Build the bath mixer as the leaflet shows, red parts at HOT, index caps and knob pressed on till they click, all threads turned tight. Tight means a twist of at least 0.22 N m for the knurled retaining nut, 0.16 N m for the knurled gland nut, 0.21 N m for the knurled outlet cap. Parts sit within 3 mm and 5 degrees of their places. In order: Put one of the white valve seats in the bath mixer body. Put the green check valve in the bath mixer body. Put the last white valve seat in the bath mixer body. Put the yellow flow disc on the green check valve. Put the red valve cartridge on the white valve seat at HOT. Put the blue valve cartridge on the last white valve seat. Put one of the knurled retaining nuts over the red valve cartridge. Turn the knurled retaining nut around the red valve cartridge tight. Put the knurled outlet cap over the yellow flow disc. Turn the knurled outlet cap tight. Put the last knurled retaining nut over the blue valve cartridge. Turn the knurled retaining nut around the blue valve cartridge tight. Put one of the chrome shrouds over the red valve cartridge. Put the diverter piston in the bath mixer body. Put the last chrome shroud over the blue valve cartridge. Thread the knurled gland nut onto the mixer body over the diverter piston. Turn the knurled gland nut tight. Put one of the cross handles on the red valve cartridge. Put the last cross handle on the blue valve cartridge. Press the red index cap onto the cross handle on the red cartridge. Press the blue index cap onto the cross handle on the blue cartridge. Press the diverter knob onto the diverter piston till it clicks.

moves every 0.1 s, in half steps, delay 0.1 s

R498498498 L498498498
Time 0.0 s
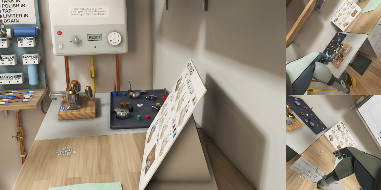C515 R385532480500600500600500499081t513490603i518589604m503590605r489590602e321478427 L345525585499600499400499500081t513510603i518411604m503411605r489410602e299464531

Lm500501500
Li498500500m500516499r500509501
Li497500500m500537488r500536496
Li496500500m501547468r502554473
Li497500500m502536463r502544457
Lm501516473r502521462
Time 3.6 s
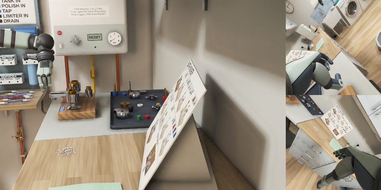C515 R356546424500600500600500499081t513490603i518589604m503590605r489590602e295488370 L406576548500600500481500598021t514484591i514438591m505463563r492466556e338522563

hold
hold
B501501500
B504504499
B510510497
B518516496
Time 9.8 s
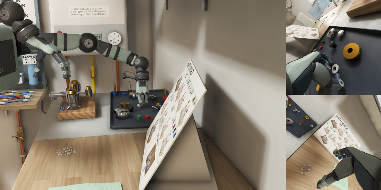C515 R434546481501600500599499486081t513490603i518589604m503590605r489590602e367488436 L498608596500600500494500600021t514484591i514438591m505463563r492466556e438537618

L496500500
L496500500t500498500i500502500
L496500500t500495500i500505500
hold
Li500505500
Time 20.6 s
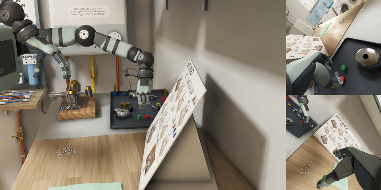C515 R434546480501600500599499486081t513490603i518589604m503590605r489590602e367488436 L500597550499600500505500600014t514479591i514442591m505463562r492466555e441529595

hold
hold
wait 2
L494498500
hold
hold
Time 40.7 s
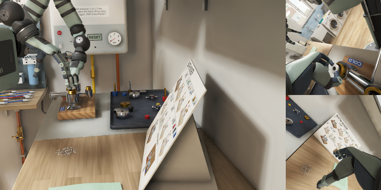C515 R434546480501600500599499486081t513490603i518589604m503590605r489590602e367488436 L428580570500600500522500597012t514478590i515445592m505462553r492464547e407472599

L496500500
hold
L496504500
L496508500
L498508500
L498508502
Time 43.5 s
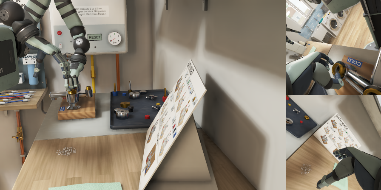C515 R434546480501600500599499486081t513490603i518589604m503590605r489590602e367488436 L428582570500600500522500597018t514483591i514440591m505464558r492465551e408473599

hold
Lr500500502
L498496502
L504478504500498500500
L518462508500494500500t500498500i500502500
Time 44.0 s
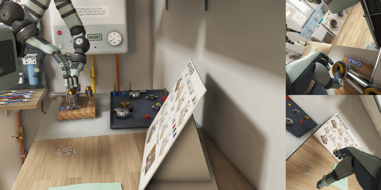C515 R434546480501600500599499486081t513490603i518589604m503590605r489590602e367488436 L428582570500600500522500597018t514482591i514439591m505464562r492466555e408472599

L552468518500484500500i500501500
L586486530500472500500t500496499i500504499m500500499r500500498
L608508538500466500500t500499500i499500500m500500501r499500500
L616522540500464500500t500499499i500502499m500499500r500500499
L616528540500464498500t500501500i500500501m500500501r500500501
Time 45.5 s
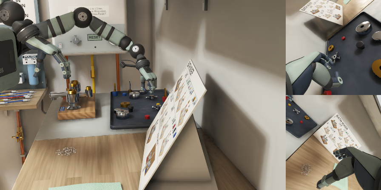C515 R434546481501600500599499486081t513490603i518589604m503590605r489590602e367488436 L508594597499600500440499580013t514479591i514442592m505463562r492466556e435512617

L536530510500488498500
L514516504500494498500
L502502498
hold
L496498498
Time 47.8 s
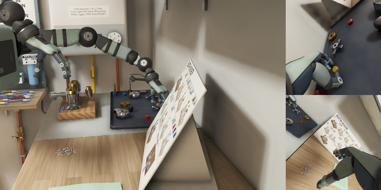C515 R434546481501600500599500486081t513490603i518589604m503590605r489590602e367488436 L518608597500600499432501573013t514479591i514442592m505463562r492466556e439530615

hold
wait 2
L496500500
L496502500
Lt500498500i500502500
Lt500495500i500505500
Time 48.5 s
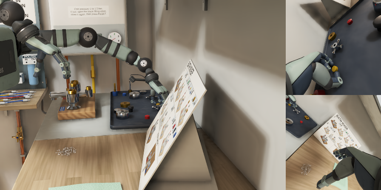C515 R434546481501600500599499486081t513490603i518589604m503590605r489590602e367488436 L518609597500600499432501573013t514479591i514442592m505463562r492466556e439531615

hold
Li501505500
Li501505500
Li501505500
L496500500t500502499i500501499r500500499
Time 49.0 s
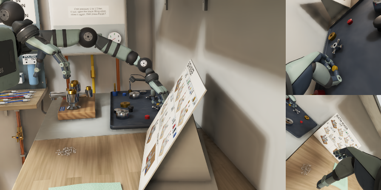C515 R434546481501600500599499486081t513490603i518589604m503590605r489590602e367488436 L518609597501600499432501573006t514474591i515448592m505463562r492466556e439531615

L496502500t501498498i500502498m500500498r500500498
Lm500500497r500500497
Lt501496499i500503499
L498500500m500500497r500500498
Lr500500498
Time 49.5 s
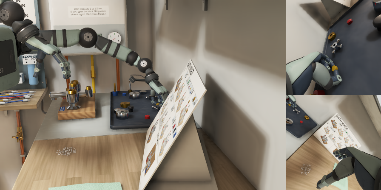C515 R434546481501600500599499486081t513490603i518589604m503590605r489590602e367488436 L518609597501600499432501573005t515474590i515450591m505463559r492466553e439531615

L496502500i500503499m500500497r500500498
Lt500496499r500500498
hold
Lm500500498r500499498
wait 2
L496492500
L496482500
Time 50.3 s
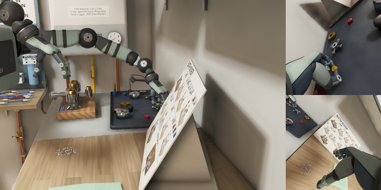C515 R434546481501600500599499486081t513490603i518589604m503590605r489590602e367488436 L518609597501600499432501573005t514474590i515450591m505463555r492465549e439532615

L496472500
L490466500
L460460498500506500500
L426458498502512500500
L398460500502518500500
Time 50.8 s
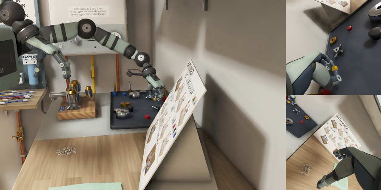C515 R434546481500600500599500486081t513490603i518589604m503590605r489590602e367488436 L513601597501600499434501575005t514474590i515450591m505463555r492465549e437521616

L382462498500520502500
L378464498500520502500
L378466498500522502500
L378466496500522502500
L378466496500522502500
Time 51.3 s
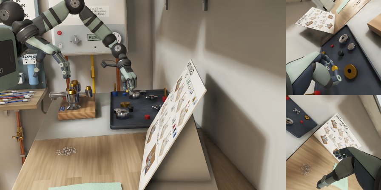C515 R434546481500600500599500486081t513490603i518589604m503590605r489590602e367488436 L481591596501600500449501586005t514474590i515450591m505463555r492465549e426494618

L378466496502522502500
L378466496502522502500
L386470496500522502500
L398476498500520502500e450462500
L422490498500514502500
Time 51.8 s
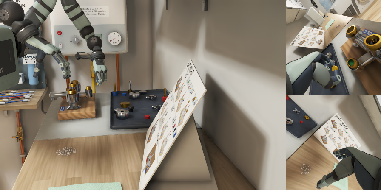C515 R434546480501600500599499486081t513490603i518589604m503590605r489590602e367488436 L450582594501600500467500595005t514474590i515450591m505463555r492465549e411477616

L450504500500508502500
L476506500500506502500
hold
hold
hold
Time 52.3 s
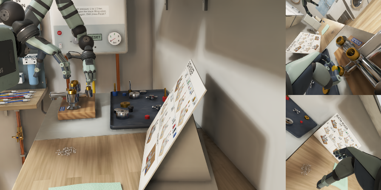C515 R434546481500600500599500486081t513490603i518589604m503590605r489590602e367488436 L441582594500600500473500596005t514474590i515450591m505463555r492465549e406474617

hold
hold
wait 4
L498500502
hold
hold
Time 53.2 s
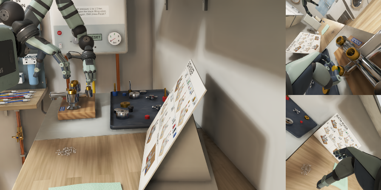C515 R434546481501600500599499486081t513490603i518589604m503590605r489590602e367488436 L440583594500600500473500596005t514474590i515450591m505463555r492465549e406474617

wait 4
L498500500
hold
L500504500
L498506500
L498508502
L498508502
L498508500
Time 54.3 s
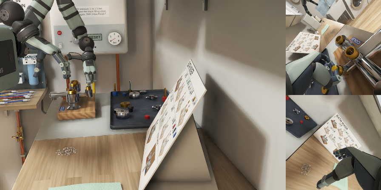C515 R434546481501600500599499486081t513490603i518589604m503590605r489590602e367488436 L441584594499600500473500596005t514474590i515450591m505463555r492465549e407475617

L498508500
L498498500
hold
hold
hold
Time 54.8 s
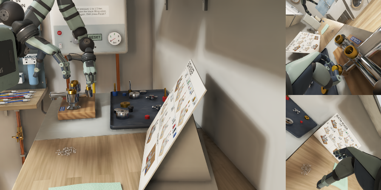C515 R434546481501600500599499486081t513490603i518589604m503590605r489590602e367488436 L441585594500600500473500596005t514474590i515450591m505463555r492465549e408476617

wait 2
Lt501497499r500499499
Lt500499500i500501500r500500499
Lt500501500i500499500r500501500
Lr500501501
Lt500501500i500499500r500500501
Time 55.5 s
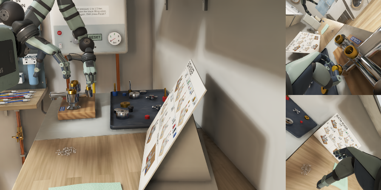C515 R434546481501600500599499486081t513490603i518589604m503590605r489590602e367488436 L441585594500600500473500596006t514475590i515449591m505463555r492465548e408475617

Lt500501500i500499500
Lt500504501i500497500
Lt499503500i499496500
Lt500502500
Lt500500499m500500502r500500502
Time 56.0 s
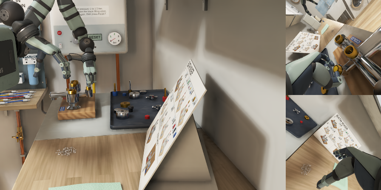C515 R434546481501600500599499486081t513490603i518589604m503590605r489590602e367488436 L441585594500600500473500596011t514478591i515445591m505463555r492465549e408476617

Li500499500m500500505r500501504
L498498500t500499500m500500505r500501504
Lm500500505r500501504
hold
Lm500500502
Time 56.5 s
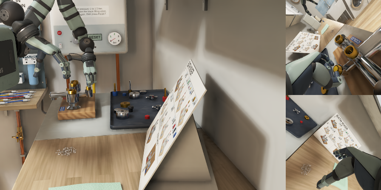C515 R434546481501600500599499486081t513490603i518589604m503590605r489590602e367488436 L441585594500600500473500596011t514478590i514444591m505463561r492466554e408475617

hold
Lm500500501
L498496500
L498480500
L496464502
L496460500
L496464500
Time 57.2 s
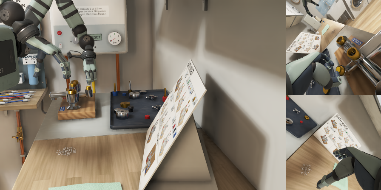C515 R434546481500600500599500486081t513490603i518589604m503590605r489590602e367488436 L441581595500600500473500596011t514478590i514444591m505464562r492466555e404473616

L498478500
hold
L500498502
hold
hold
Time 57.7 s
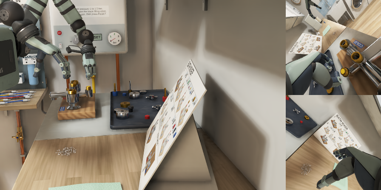C515 R434546481501600500599500486081t513490603i518589604m503590605r489590602e367488436 L441576594499600500473500596011t514478590i514444591m505464562r492466555e400471615

Lt501502503i500496505m500500503
Lt501511511i500486512m499496519
Lt501523514i502475513m498476537
L498500500t500527510i503475508m499456538
Lt499522503i505482501m499455523
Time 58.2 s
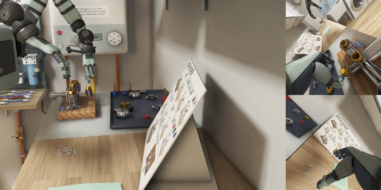C515 R434546481501600500599499486081t513490603i518589604m503590605r489590602e367488436 L441576595500600500473500596042t515493604i515424605m503453591r492466555e400470615

Lt498511499m502468507
Lt498506498i503497499m502484500
hold
hold
hold
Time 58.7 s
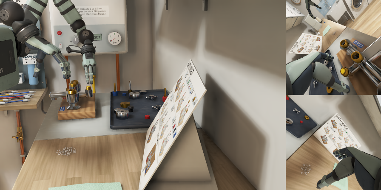C515 R434546481501600500599499486081t513490603i518589604m503590605r489590602e367488436 L441576595500600500473500596081t513510603i520411604m505411605r492466555e400471615

hold
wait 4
L516492504500484500500t500493502i500505501m500501500
L540488510500466500500t500489502i500508501m500505500
L570494518500446500500t500487501i500511501m500508500
L594504524500426500500t500488500i500511500m500510500
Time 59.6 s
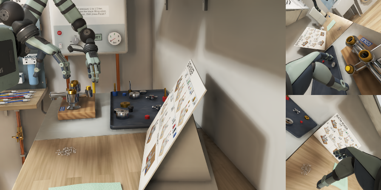C515 R434546481501600500599499486081t513490603i518589604m503590605r489590602e367488436 L447574596499600500457500590075t513503605i520418605m505413605r492466555e400470615

L610508526500414498500t500489500i500511500m500511500
L616510526500412498500t500490500i500511500m500511500
L618510526500410498500t500492500i500511500m500511500
L616510526500410498500t500493500i500505500m500511500
L616510526500410498500i500504500m500505500
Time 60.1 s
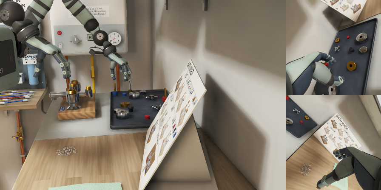C515 R434546481501600500599499486081t513490603i518589604m503590605r489590602e367488436 L478577604499600500405499531043t513488605i520435605m505430605r492466555e410475608

L616512526502408498500m500505500
L618512528502408498500t500498500i500503500m500501500
L616512526502412498500t499500500i500501500m500502500
L600514522500422498500m500501500
L584516520500432498500i500499500
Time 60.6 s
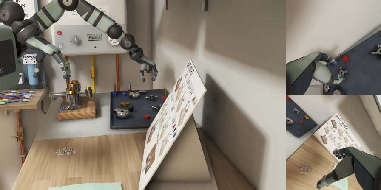C515 R434546480501600500599499486081t513490603i518589604m503590605r489590602e367488436 L510581611499600500413499450035t512484605i520438605m505436605r492466555e426490592

L562518514502448498500m500501500
L542524508502464498500
L520518504500480498500t501500500
hold
hold
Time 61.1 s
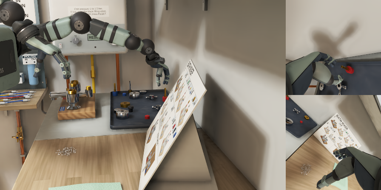C515 R434546480501600500599500486081t513490603i518589604m503590605r489590602e367488436 L523586614499600500437499422035t512485605i520437605m505437605r492466555e438514588

L496498502
hold
hold
hold
hold
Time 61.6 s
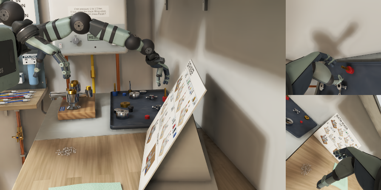C515 R434546480501600500599499486081t513490603i518589604m503590605r489590602e367488436 L523586614500600500437500422035t513485605i520437605m505437605r492466555e438514588

hold
hold
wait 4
L502520500
L508540500
L512554500
